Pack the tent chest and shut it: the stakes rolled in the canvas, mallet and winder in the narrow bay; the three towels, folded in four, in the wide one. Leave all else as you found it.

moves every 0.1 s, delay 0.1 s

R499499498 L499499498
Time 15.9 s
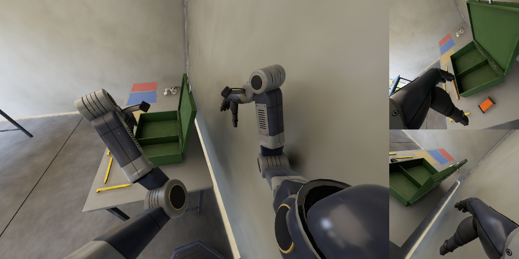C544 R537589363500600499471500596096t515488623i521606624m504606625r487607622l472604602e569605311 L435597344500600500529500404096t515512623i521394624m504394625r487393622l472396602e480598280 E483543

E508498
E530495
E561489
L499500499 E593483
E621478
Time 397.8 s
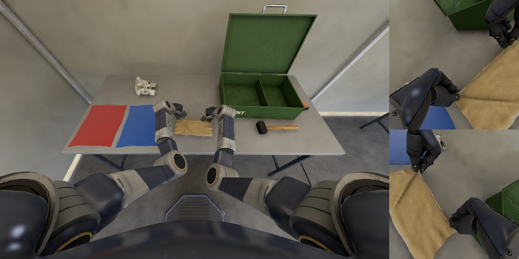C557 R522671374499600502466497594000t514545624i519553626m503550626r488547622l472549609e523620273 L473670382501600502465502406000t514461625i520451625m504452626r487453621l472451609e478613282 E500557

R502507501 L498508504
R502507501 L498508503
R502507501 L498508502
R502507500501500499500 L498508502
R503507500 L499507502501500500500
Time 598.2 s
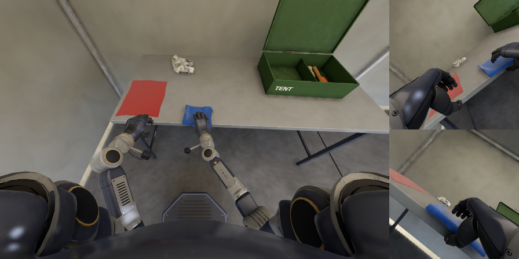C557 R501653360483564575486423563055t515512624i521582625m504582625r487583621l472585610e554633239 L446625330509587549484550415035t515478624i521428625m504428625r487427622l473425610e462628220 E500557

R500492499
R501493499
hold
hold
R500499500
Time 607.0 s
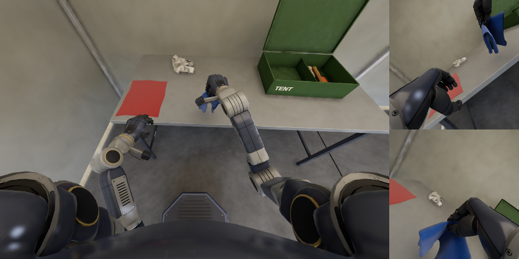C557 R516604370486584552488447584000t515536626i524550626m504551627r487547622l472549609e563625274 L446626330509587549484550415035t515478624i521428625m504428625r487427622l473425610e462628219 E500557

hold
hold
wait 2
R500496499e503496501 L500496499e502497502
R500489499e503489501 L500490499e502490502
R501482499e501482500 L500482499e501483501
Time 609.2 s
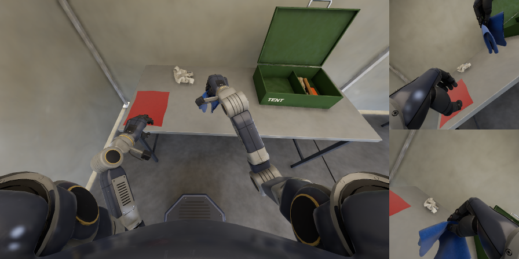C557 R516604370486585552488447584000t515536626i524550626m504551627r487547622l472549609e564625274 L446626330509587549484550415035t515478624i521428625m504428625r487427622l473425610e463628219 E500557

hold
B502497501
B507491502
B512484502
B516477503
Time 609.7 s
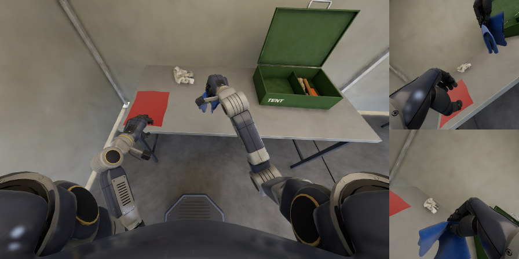C557 R516604370486584552488447584000t515536626i524550626m504551627r487547622l472549609e565625275 L447626330509586549484550415035t515478624i521428625m504428625r487427622l473425610e464628220 E500557

B520471504
B525466506
B529462507
B532457507
B535453507
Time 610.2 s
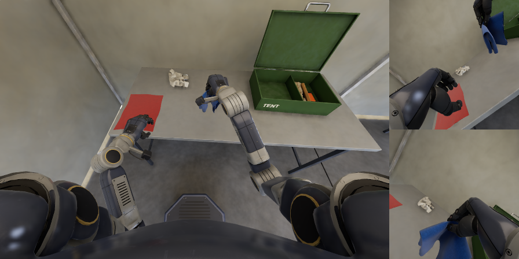C557 R516604370486584552488447584000t515536626i524550626m504551627r487547622l472549609e567625276 L447626330509587549484550415035t515478624i521428625m504428625r487427622l473425610e465628222 E500557

B537449508
B539447509
B541445509
B542444509
B542443510
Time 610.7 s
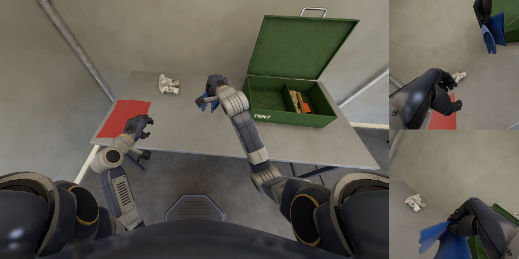C557 R516604370486584552488447584000t515536626i524550626m504551627r487547622l472549609e567625277 L446626330509587549484550415035t515478624i521428625m504428625r487427622l473425610e466628222 E500557

B542443510
B541445509
B539447508
B537449508
B535452508
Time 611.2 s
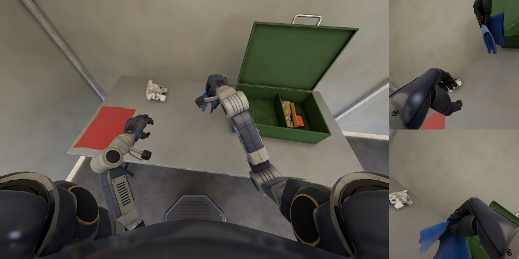C557 R516604370486584552488447584000t515536626i524550626m504551627r487547622l472549609e566625276 L446626330509587549484550415035t515478624i521428625m504428625r487427622l473425610e465628221 E500557

B532456507
B529461506
B525466506
B521472505
B516478504
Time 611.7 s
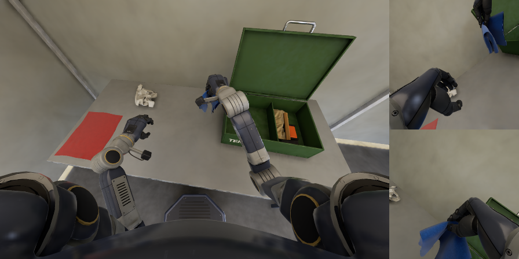C557 R516604369486585552488447584000t515536626i524550626m504551627r487547622l472549609e565625274 L446626330509587549484550415035t515478624i521428625m504428625r487427622l473425610e463627220 E500557

B512484503
B507490502
hold
hold
hold
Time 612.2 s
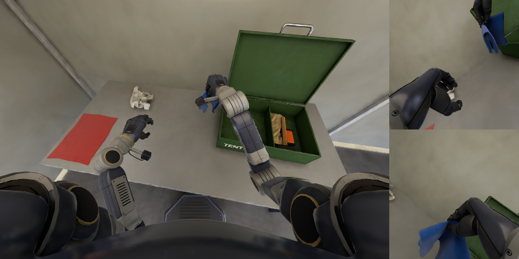C557 R515604369486584552488447584000t515536626i524550626m504551627r487547622l472549609e563625273 L446626330509587549484550415035t515478624i521428625m504428625r487427622l473425610e462627219 E500557

hold
hold
hold
hold
hold
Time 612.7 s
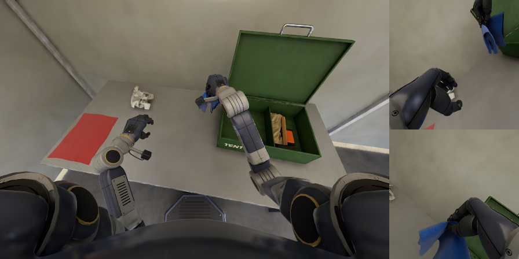C557 R516604370486585552488447584000t515536626i524550626m504551627r487547622l472549609e564625274 L446626330509587549484550415035t515478624i521428625m504428625r487427622l473425610e462628219 E500557

hold
hold
hold
hold
hold
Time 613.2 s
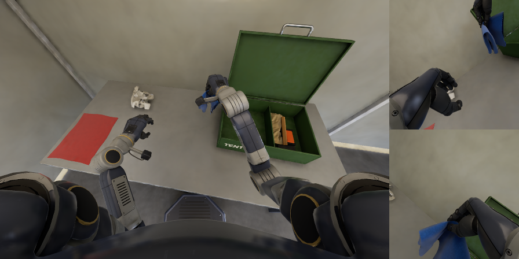C557 R516604370486584552488447584000t515536626i524550626m504551627r487547622l472549609e564625274 L446626330509587549484550415035t515478624i521428625m504428625r487427622l473425610e463628219 E500557

hold
hold
hold
hold
hold
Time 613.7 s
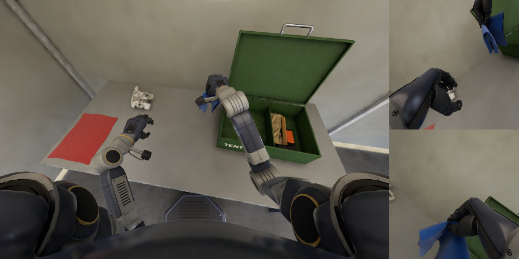C557 R516604370486584552488447584000t515536626i524550626m504551627r487547622l472549609e564625274 L446626330509587549484550415035t515478624i521428625m504428625r487427622l473425610e463628219 E500557

hold
hold
hold
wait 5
R501499498
R507498495500501500500
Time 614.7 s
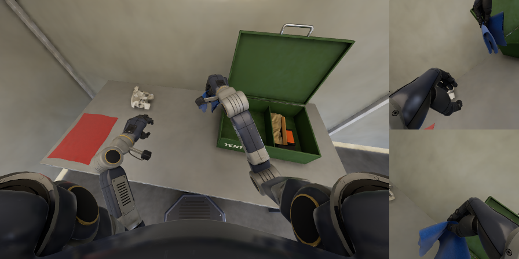C557 R516604370486584552488447584000t515536626i524550626m504551627r487547622l472549609e564625274 L446626330509587549484550415035t515478624i521428625m504428625r487427622l473425610e463628219 E500557

R515497492
R522497489499502500500
R526497487499503500500
R528497486499503500500
R531498485499502500500
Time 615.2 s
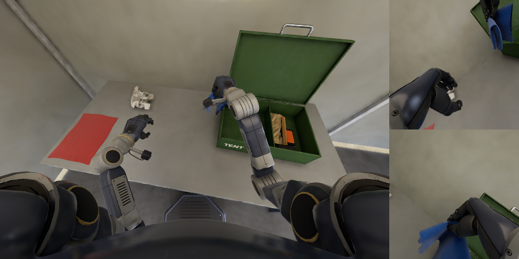C557 R526603365488585551491448585000t515536626i524550626m504551627r487547622l472549609e565627267 L446626330509587549484550415035t515478624i521428625m504428625r487427622l473425610e463628219 E500557

R532498484498502500500
R533497484498503500500
R533497484498502501500
R532498484498502501500
R531499484497502500500
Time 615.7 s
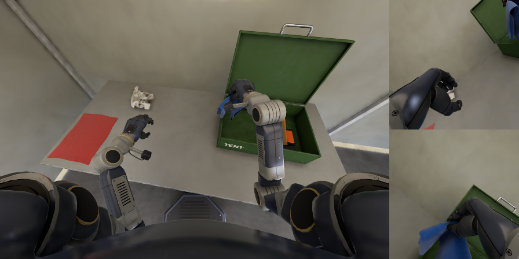C557 R544602357489586549495450586000t515536626i524550626m504551627r487547622l472549609e566630259 L446626330509587549484550415035t515478624i521428625m504428625r487427622l473425610e462628220 E500557

R530500485497501500500
R530503485496500501500
R532506484494500501500
R532510484492500501500
R531513486491500501500
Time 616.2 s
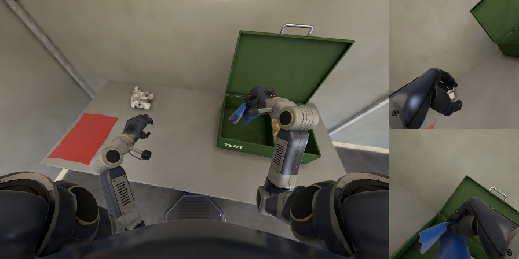C557 R561604348488590542497457590000t515536626i524550626m504551627r487547622l472549609e567630256 L446626330509587549484550415035t515478624i521428625m504428625r487427622l473425610e462628220 E500557

R525516488491500501500
R518518490491500501500e507499498
R510518493491500501500e506499498
R503519496491500501500
R500522498491500501500
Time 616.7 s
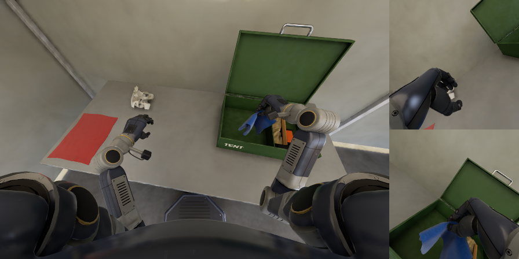C557 R571614343486595527498473596000t515536626i524550626m504551627r487547622l472549609e570630254 L446626330509587549484550415035t515478624i521428625m504428625r487427622l473425610e462628220 E500557

R499526498491500502500
R499527498491500502500
R499526498492501501500
R500524499492501501500
R500522500493500501500
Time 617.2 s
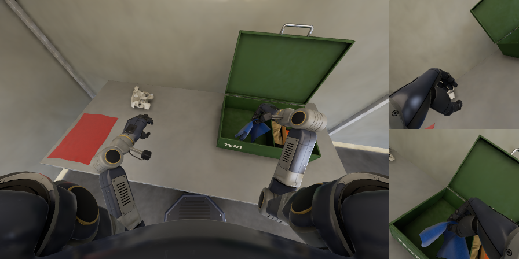C557 R571628342483598511499489599000t515536626i524550626m504551627r487547622l472549609e568630253 L446626330509587549484550415035t515478624i521428625m504428625r487427622l473425610e462628220 E500557

R500519502494500501500
R500515503494500501500
R501512506495500500500
R502511509495500500500
R502510512495500501500
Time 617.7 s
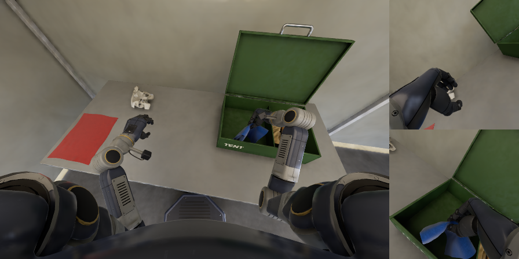C557 R571638344481598499499501600000t515536626i524550626m504551627r487547622l472549609e570629256 L446626330509587549484550415035t515478624i521428625m504428625r487427622l473425610e462628220 E500557

R502510513496500501500
R502509513497500501500
R502509513497500500500
R502509513497500500500
R502509512497500500500
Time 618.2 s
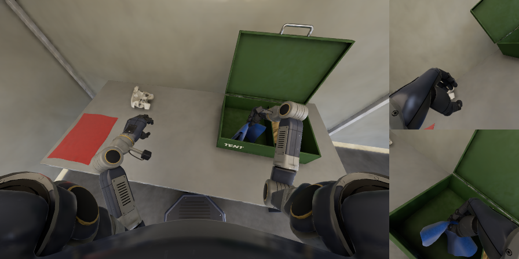C557 R573644351480598491498509600000t515536626i524550626m504551627r487547622l472549609e574626263 L446626330509587549484550415035t515478624i521428625m504428625r487427622l473425610e462628219 E500557

R502509512497501501500
R502510512497501501500
R502510513498500500500
R502509513498500500500
R502509513498500500500
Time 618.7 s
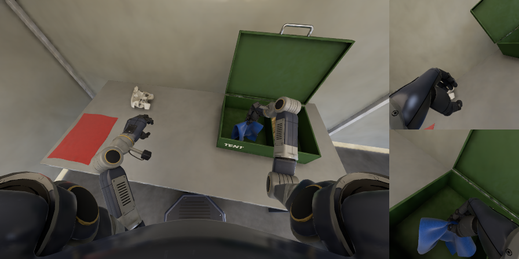C557 R574649358479597486499515599000t515536626i524550626m504551627r487547622l472549609e577623269 L446626330509587549484550415035t515478624i521428625m504428625r487427622l473425610e462628219 E500557

R502509512498500500500
R502507511498500500500
R502506510
R501504507499500500500
R500503505
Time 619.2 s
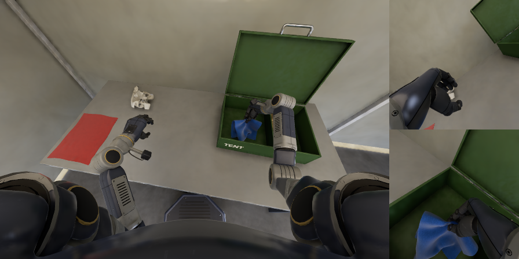C557 R575654365478596482498518598000t515536626i524550626m504551627r487547622l472549609e578620275 L446626330509587549484550415035t515478624i521428625m504428625r487427622l473425610e462628219 E500557

R500501503
hold
hold
hold
hold
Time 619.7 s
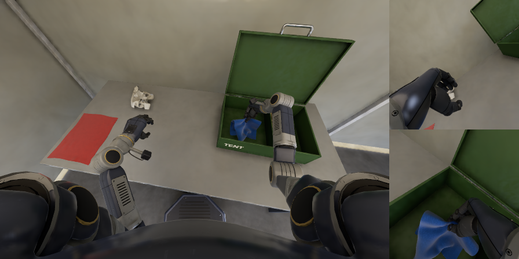C557 R575655366478596481499519598000t515536626i524550626m504551627r487547622l472549609e579619275 L446626330509587549484550415035t515478624i521428625m504428625r487427622l473425610e462628219 E500557

hold
hold
hold
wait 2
R500501501
R501502504
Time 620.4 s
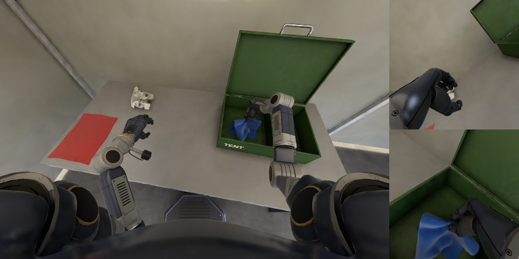C557 R575655366478596481499519598000t515536626i524550626m504551627r487547622l472549609e579619276 L446626330509587549484550415035t515478624i521428625m504428625r487427622l473425610e462628219 E500557

R502503507
R502504508
R502505508
R503506509
R503506510
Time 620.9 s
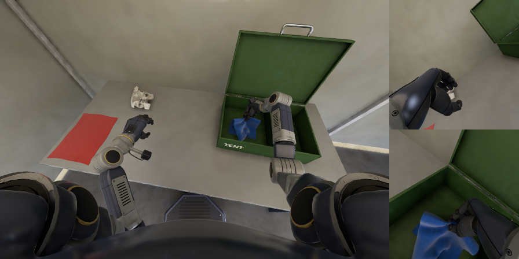C557 R577658370478596481498519598000t515536626i524550626m504551627r487547622l472549609e579617278 L446626330509587549484550415035t515478624i521428625m504428625r487427622l473425610e462628219 E500557

R503506509
R503506509
R503506509
R503506508
R503506507
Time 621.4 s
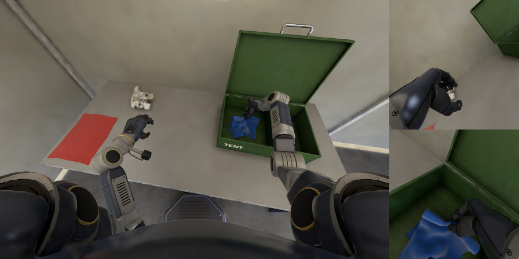C557 R579662376478596481498519598000t515536626i524550626m504551627r487547622l472549609e580613284 L446626330509587549484550415035t515478624i521428625m504428625r487427622l473425610e462628219 E500557

R503508507501500500500
R503508508
R502508507502500500500
R502508506
R503508505502500499500
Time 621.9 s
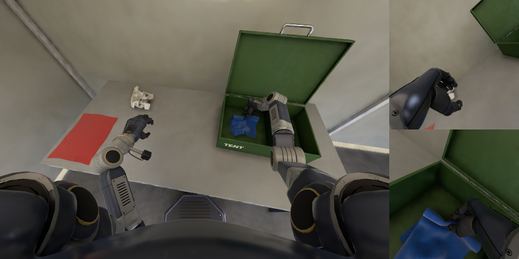C557 R580666380478596483498517598000t515536626i524550626m504551627r487547622l472549609e579611287 L446626330509587549484550415035t515478624i521428625m504428625r487427622l473425610e462628219 E500557

R502507505
R501506504
R501504503501500500500
R501502501
hold
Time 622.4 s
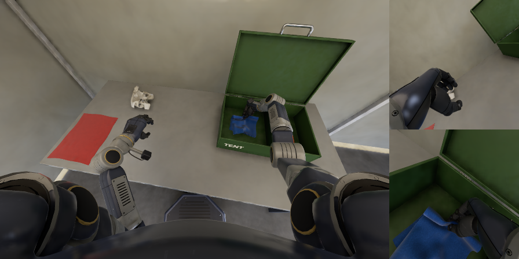C557 R581670383478596485498515599000t515536626i524550626m504551627r487547622l472549609e579609290 L446626330509587549484550415035t515478624i521428625m504428625r487427622l473425610e462628219 E500557

hold
hold
R500500501501500499500
R500501503503500499500
R501501504504500499500
R501501504503500499500
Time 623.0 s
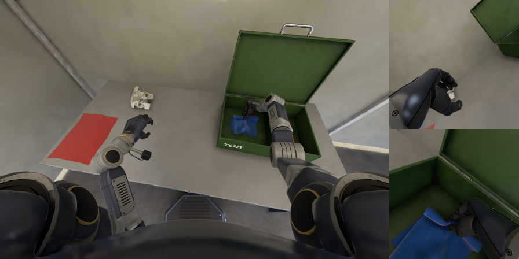C557 R582671385479597487498513599000t515536626i524550626m504551627r487547622l472549609e578609290 L446626330509587549484550415035t515478624i521428625m504428625r487427622l473425610e462628219 E500557

R500501504503500500500
R500501503503500500500
hold
hold
hold
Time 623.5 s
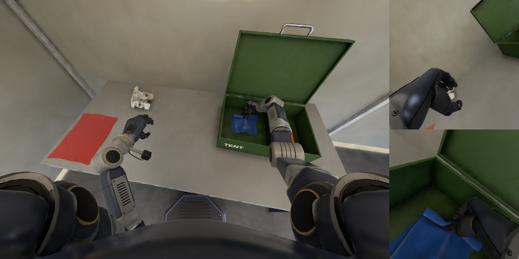C557 R582672387480598491498509600000t515536626i524550626m504551627r487547622l472549609e578609290 L446626330509587549484550415035t515478624i521428625m504428625r487427622l473425610e462628219 E500557

hold
R499499500t502525491i496489496m501491496
R499499501t501517494i496494497m501496497r500503500l500503501
Rt501504498i498507501m500504498r500510501l500508501
R500498501i499503500m500502499r500506500l500505500
R500498502t501498498i499511500m500509499r500508500l500510500
R500498502t501502499i499511500m500504500r500503499l500504500
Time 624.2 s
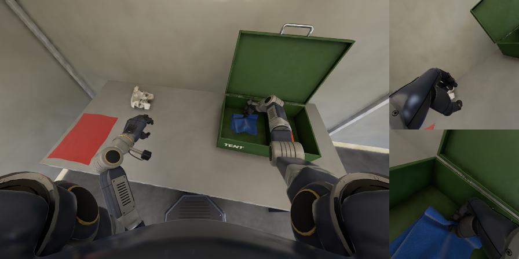C557 R582672387480598491498509600002t514536625i521552626m504554626r487554622l472555610e578608291 L446626330509587549484550415035t515478624i521428625m504428625r487427622l473425610e462628219 E500557

R499498502t501495499i499515496m500509499r500508500l500508500
R499498502t500497500i500505499m500503500r500504500l500504500
R500498502t500493500i501504500m500506500r500507500l500507500
R500498502t500494500i501502501m500505500r500507500l500507500
R499498502t500494500m500505500
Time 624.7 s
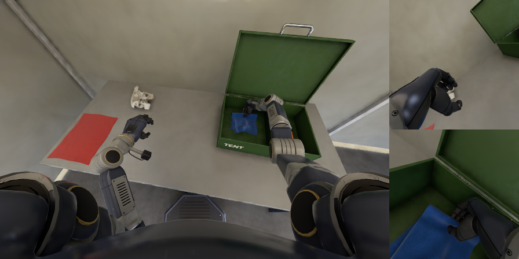C557 R582671389480598491498509600016t515532624i521565625m504563625r487562622l472564609e578606293 L446626330509587549484550415035t515478624i521428625m504428625r487427622l473425610e462628219 E500557

R499498501t500496500i500503500m500504500r500504500l500504500
R499497500t500497500r500502500
R499495500i500502500m500502500r500502500l500502500
R499489499
R499482498
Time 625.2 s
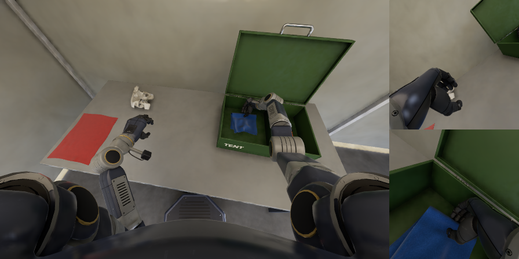C557 R582670390480597491498509600028t515525624i521568625m504568625r487569622l472571609e578605294 L446626330509587549484550415035t515478624i521428625m504428625r487427622l473425610e462628219 E500557

R499479497m500502500e507502494
R499479497
R499479495
R499479492
R498480490m500499500
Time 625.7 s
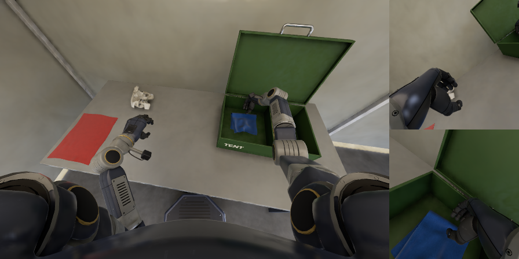C557 R582660389480598491499508600029t515525624i521569625m504570625r487570622l472571609e580607291 L446626330509587549484550415035t515478624i521428625m504428625r487427622l473425610e462628219 E500557

R497481490
R498484491
R498488492
R499493494
hold
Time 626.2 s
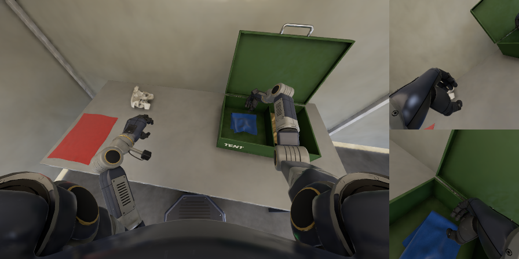C557 R581651385480598491499509600029t515525624i521569625m504569625r487570622l472571609e582610287 L446626330509587549484550415035t515478624i521428625m504428625r487427622l473425610e462628219 E500557

R499499499
hold
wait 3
R499498500
hold
hold
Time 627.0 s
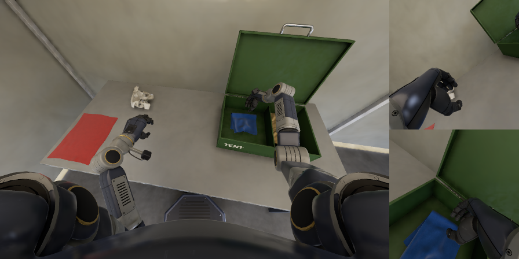C557 R581651384480598491498509600029t515525624i521569625m504569625r487570622l472571609e582610287 L446626330509587549484550415035t515478624i521428625m504428625r487427622l473425610e462628219 E500557

hold
R496489494501500499500t500498500i500501500m500502500r500501500l500501500 L503500502499500500500t500502500i500499500m500499500r500499500l500499500
R492479489503499498500t500497500i500503500m500503500r500503500l500503500 L506500506497500501500t500503500i500497500m500498500r500498500l500497500
R488472485504499498500 L508499510495500501500m500498500
R484468483503498498500t500496500i500504500m500503500r500503500l500504500 L510498512495501501500t500503500i500497500m500497500r500497500l500497500
R481466482503498497500 L512499513495501501500
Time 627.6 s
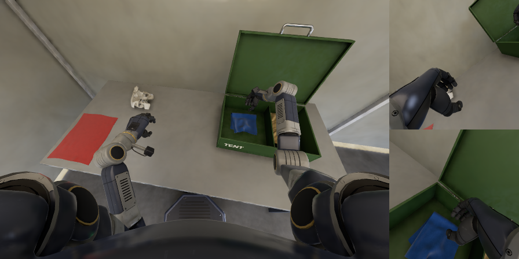C557 R577641380482598495498504600034t515522624i521572625m504572625r487572622l472574609e581614282 L449626333508589544483545412040t514481624i521425625m504426625r487425622l473423610e456630225 E500557

R479467481504498496500t500496500i500503500m500504500r500503500l500503500 L512500513494500501500t501504500i500497500m500497500r500496500l500497500
R478471480504498497500 L512499513494500501500
R478477481503497497500t500497500i500503500m500503500r500504500l500503500 L513499513494501501500t500503500i500497500m500497500r500497500l500497500
R477485482503497497500m500502500e498505492 L512499513494501501500t500502500
R475493483503497498500t500496500i500504500m500503500r500504500l500504500 L511499512495501501500t500503500i500497500m500497500r500497500l500497500
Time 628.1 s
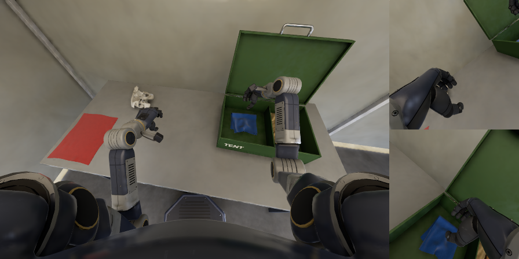C557 R567626370489599502493497600043t515518624i521576625m504576625r487577622l472578609e580618277 L456626341507594534481534408048t515485624i521422625m504422626r487421622l472419610e445633239 E500557

R472497484503497498500 L511499512495501501500
R467499484503496497500t500496500i500504500m500504500r500504500l500504500 L511499511495500501500t500503500i500497500m500497500r500497500l500497500
R463500484503495497500 L512499512495500501500
R461500484503496498500t501496500i500504500m500504500r500503500l500503500 L511500512495500501500t500503500i500497500m500497500r500498500l500498500
R461500484503496498500 L511499511495501501500
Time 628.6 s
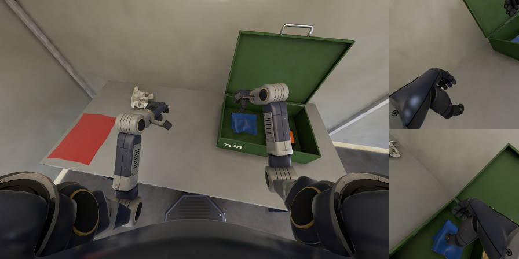C557 R550626362494599508486491599052t514513624i521581625m504581625r487582622l472584610e573623272 L463626347505597524480524405055t515488624i521418625m504418626r487417622l472415610e438631254 E500557

R461500485503495498500t500497500i500503500m500503500r500503500l500503500 L511499510495501501500t500503500i500498500m500498500r500498500l500498500
R463500487503496498500 L510499510496501500500
R467500489502496498500t500498500i500502500m500502500r500503500l501502500 L508499509496500500500i500499500m500498500r500498500l500498500
R473500491502497499500 L506499506497500501500i500499500
R479500493502498499500 L505500504498500501500
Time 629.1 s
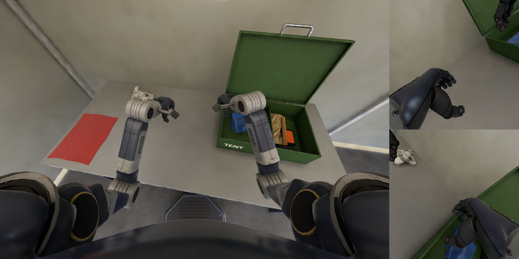C557 R530626356497599513479487597060t515509624i521584625m504584625r487585622l472587609e568626270 L468626353504599515479515404061t515491624i521416625m504415625r487415622l472412610e435628266 E500557

R488500495 L503500502l500499499
R496499498500499500500 L501499500l500498499
Ll500500499
Ll500501500
hold
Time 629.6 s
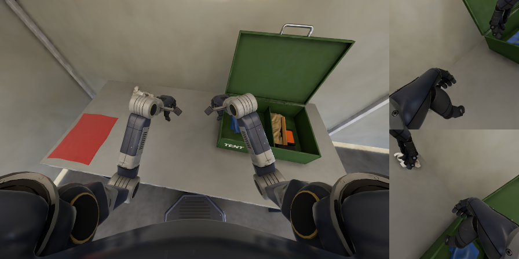C557 R526626354497599514477486596061t515509624i522585625m504585625r487586622l473588610e567626270 L469626354503599514479514403062t515491624i521415625m504415625r487414622l472411609e435628267 E500557

hold
hold
R501500499
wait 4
B499504499
B497510499
